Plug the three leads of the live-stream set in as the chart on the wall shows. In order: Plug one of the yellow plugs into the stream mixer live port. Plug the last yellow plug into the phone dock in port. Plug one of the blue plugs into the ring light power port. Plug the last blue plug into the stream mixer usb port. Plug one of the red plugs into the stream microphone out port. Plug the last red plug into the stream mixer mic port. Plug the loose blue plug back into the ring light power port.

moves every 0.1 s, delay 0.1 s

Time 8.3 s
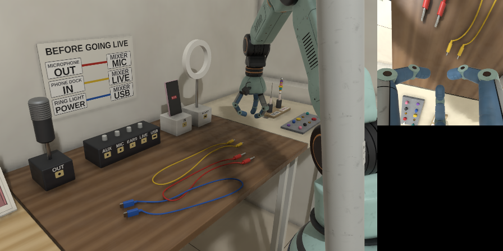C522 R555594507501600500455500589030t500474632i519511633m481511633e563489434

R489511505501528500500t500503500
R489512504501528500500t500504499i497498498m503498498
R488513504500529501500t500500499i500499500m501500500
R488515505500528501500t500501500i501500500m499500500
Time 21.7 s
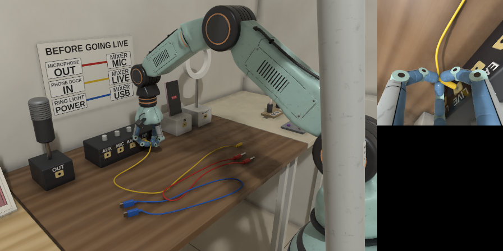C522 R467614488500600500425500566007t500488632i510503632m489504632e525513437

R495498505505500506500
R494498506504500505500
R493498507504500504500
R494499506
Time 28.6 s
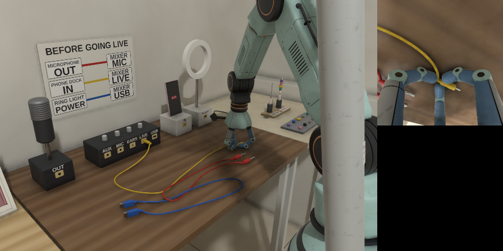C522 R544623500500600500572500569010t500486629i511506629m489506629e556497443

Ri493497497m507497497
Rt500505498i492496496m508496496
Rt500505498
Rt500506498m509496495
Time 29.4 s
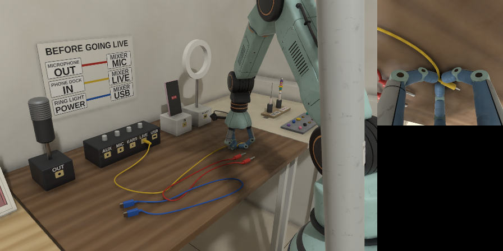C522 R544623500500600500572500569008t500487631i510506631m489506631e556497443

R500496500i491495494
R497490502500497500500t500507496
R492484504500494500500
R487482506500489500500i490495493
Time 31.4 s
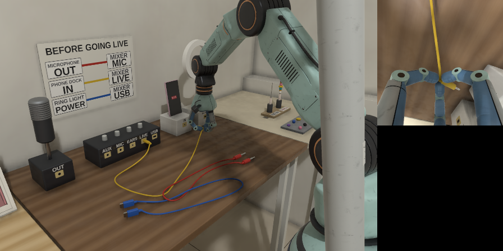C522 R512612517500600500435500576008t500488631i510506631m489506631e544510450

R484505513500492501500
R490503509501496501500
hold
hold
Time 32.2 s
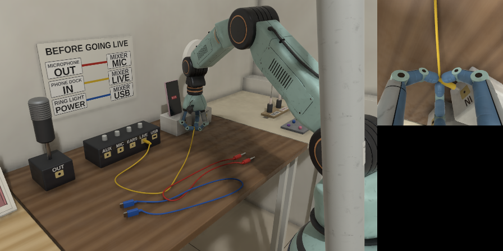C522 R506614522500600501425499567008t500488631i510506631m489506631e542514452

R498500504
R496500504
R496500504
R496500503
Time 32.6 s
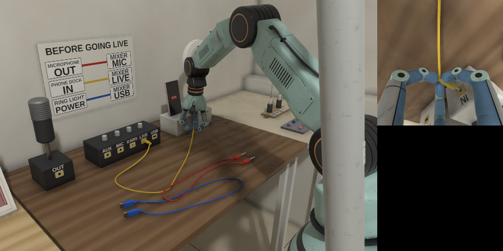C522 R504614524496600504420494560008t500488631i510506631m489506631e542514452

R496500503502500502500
R496500504503500503500
R496499504504500504500
R496500504505500505500
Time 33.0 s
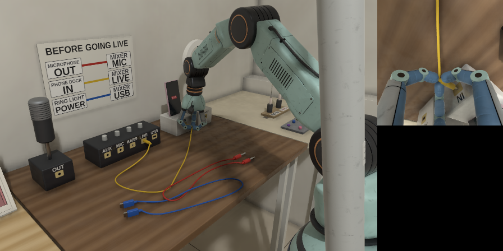C522 R503614526493599507421490560007t500488631i510506631m489505632e542514452

R496499504505500505500
R495498505504500505500
R495499506504500504500
R494499506
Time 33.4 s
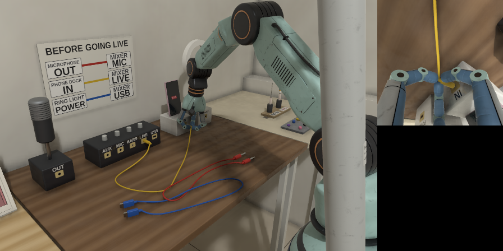C522 R502614527486598513422481559007t500487631i510504631m489503631e543511451

R494499506
R495499505501500501500
hold
hold
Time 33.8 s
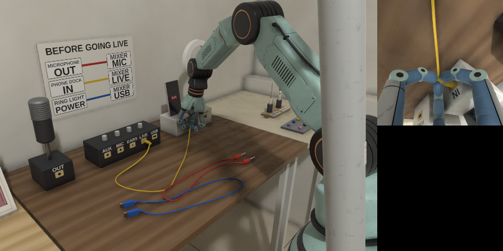C522 R501614527485598515422479559008t500487631i510503631m489502631e543511451

R500500501
R503500497t500508497m510498494
R503500497t500504499i494499496m507499496
Rt500497501i501501499m500502499
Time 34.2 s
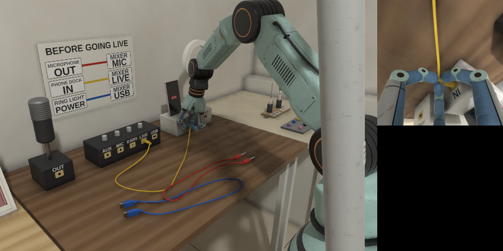C522 R501614527484598515422478559007t500489630i510505632m489504632e544510450

Rt500492503i506505501m495505501
R500501500t500491503i507506502m493507502
Ri507505502m494506502
Rt500498500i503502501m497502501
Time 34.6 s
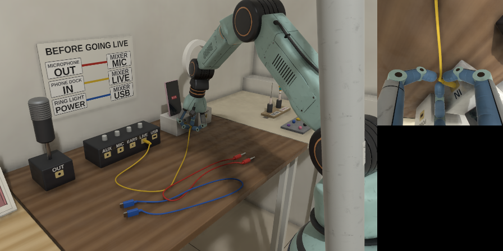C522 R502614527484598515422478559017t500483633i514508632m486508632e544510450

hold
Ri499499500m501500500
R501499499
R502496499499500500500
R503489497498500498500
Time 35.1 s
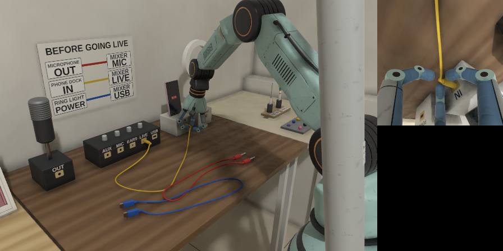C522 R502614526484598515422478559022t500481633i517509633m484510633e544510450

R506482494496499497500t500498500i502501500m498501500
R511478489494498495500
R517478484493496493500
R519482472493492491500m499500500
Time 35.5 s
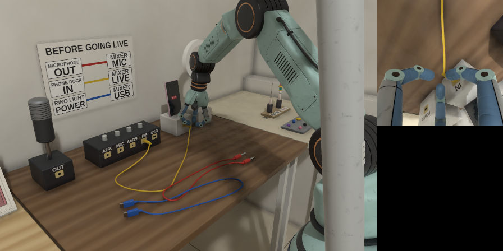C522 R505607523489599510420485559025t500479633i518510633m483511633e546507448

R517487461494489491500
R501495453496488494500
R484502447498487497500
R474505445499488498500
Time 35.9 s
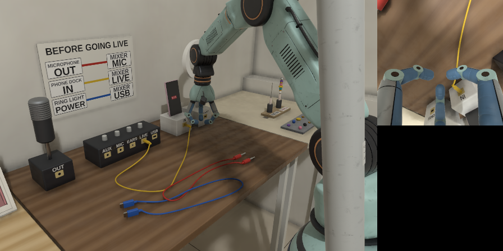C522 R510602505499600501411499545026t500479633i518510633m482511633e546497436

R472505445499488499500
R473505446499488500500
R473505447499488500500
R473506447499488500500
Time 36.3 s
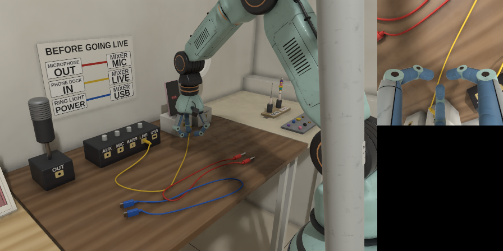C522 R500604484500600501405500530026t500479633i518510633m482511633e544493428

R473506447499488500500
R473505448499488500500
R473505447499488501500
R473506446499488501500
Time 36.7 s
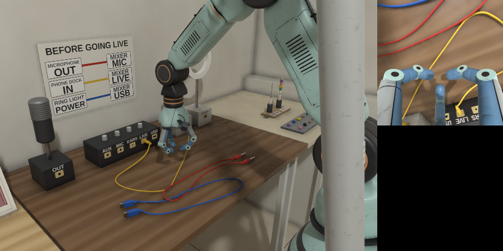C522 R488607460501600501401501512026t500479633i518510633m482511633e541490420

R473506447499489500500
R473505448499489500500
R474505448499488500500
R474506447499488500500
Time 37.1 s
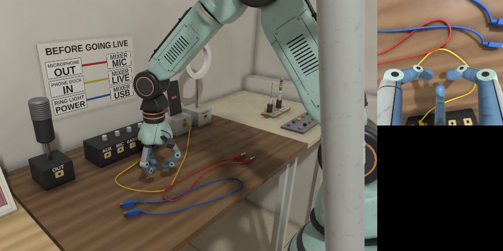C522 R475610434501600501400501492026t500479633i518510633m482511633e535491411

R473506447499488501500
R477505455499490501500
R481504463499492500500
R486503473499494500500
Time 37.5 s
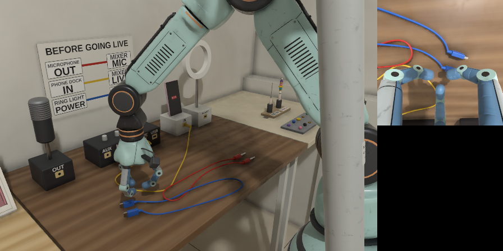C522 R464612412501600501403501475026t500479633i518510633m482511633e528493404

R491502482500496501500
R496501491500498501500
hold
R499500500
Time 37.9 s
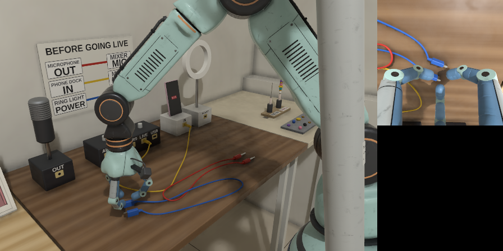C522 R461613405500600501404501471026t500479633i518510633m482511633e526494402

hold
R501501501t500505500i495497500m505497500
R505503501500497500500
R510506501500494500500t500505500i495497499
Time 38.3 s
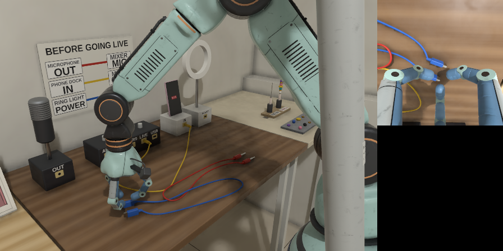C522 R461613405500600501404500471024t500480633i518510633m483510633e526494402

R513509502500493500500t500504500i495497499m505497499
R513510502499493500500t500504500
R509510501499495500500t500500499i498499499m502499499
R504508500t500503498i495497497m505497497
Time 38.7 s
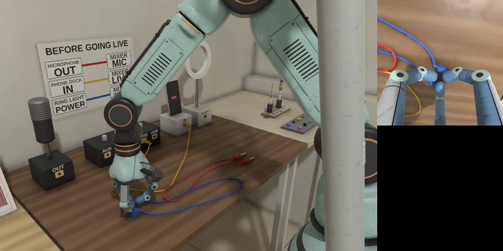C522 R466617406500600500408500460010t500487633i511506632m489506632e527494403

R501504500t500501499i498499499m502499499
Rt500504498i495497497m505497497
Rt500499502i502501502m498501502
Rt500500502
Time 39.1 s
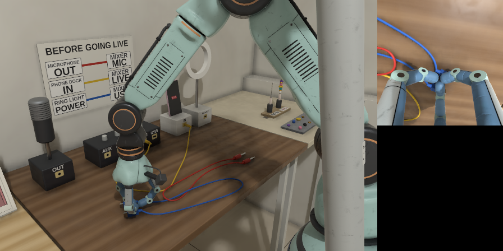C522 R467618406500600500409500460003t500489631i507504630m493504630e527494403

hold
R500501500
R500502500
R500502500
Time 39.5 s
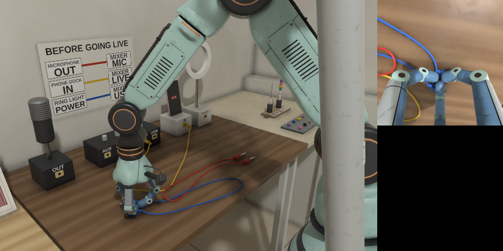C522 R467619406500600500409500460007t500488633i510505632m490506633e527494403

R500500500
hold
Ri500501501
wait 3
Ri501501500
R500501499501499500500
R501501498
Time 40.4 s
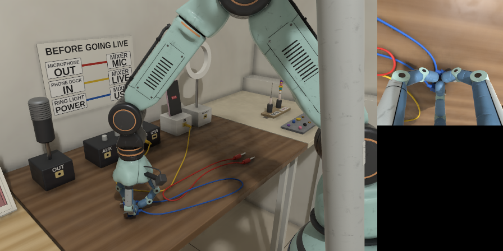C522 R467619406500600500409500459007t500488633i510506632m490506633e527494403

R502501497500499500500
R503501496
R503501495i501500501
R503501494
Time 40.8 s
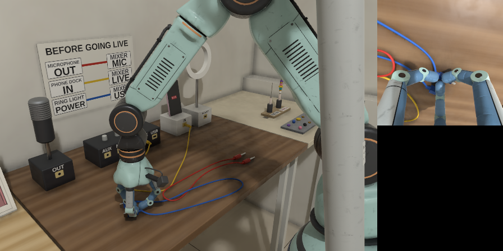C522 R468619404500600500409500458008t500488633i510506632m489506633e527494403

R502502495
R502502496i501500502
R502502495499500499500
R502502495496500498500
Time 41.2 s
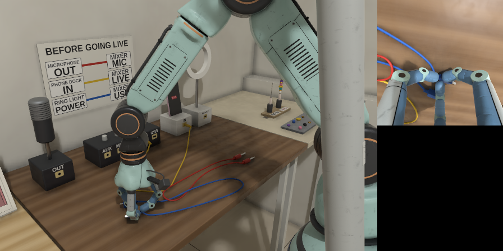C522 R469620402500600500409500458008t500488633i511506634m490506632e527494402

R502503496494500497500i499500499
R502503497493500496500
R501502498493500497500t500501499i496498497m502499499
R500501499495500498500t500505497i493496495m505497497
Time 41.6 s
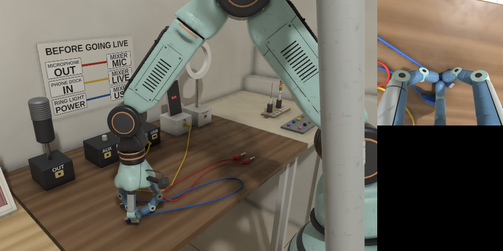C522 R470620400505599491409501458007t500489633i510506632m491506631e525495404

R500501500497500499500t500507495i490494493m508495494
Rt500507495i491495493m508495494
Rt500498502i502501503m498501503
hold
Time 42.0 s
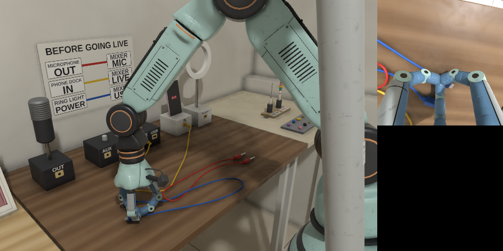C522 R470620400506599488409500458000t500492630i506503630m493504630e525496404

hold
hold
Rm498501502
Rm498502503
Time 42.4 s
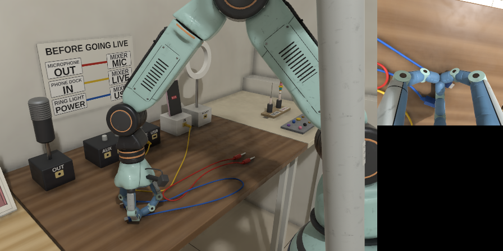C522 R470620400506599488409500458002t500490632i508504632m493504631e525496404

Ri501501501m497502503
hold
Ri501501500
Rm497502503
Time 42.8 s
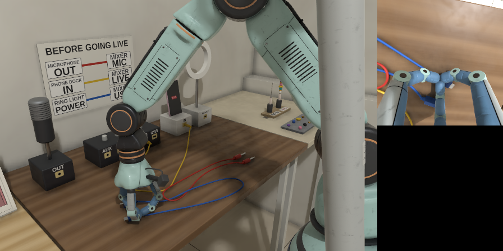C522 R470620400506599488409500458003t500490632i508505633m492504632e525496404

Ri501501500
Rm497502503
Rm496502503
R499501501i500499500
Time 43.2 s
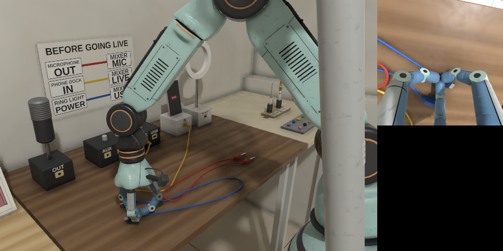C522 R470620400506599488409500458004t500490632i509506633m492505632e525496404

R498501503
R498501504
R499501503502501501500i499500500
R499502502504501502500m497502503
